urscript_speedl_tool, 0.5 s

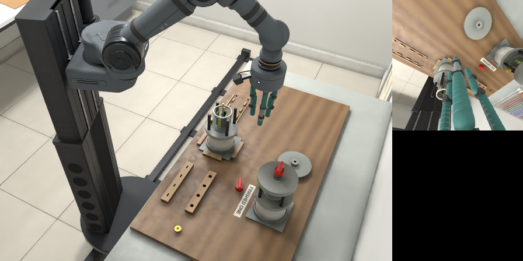R 204 879 919, -1 100 1, 80 1 -60, 40. Base. Camera 1070, 0 72 70, 100 0 0

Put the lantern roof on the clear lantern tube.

speedl(in_tool([0.025, 0.204, 0.107, 0.00, -0.01, -0.22]), a=5)
rq_move(176)
set_base([0.000, 0.000, 0.000])
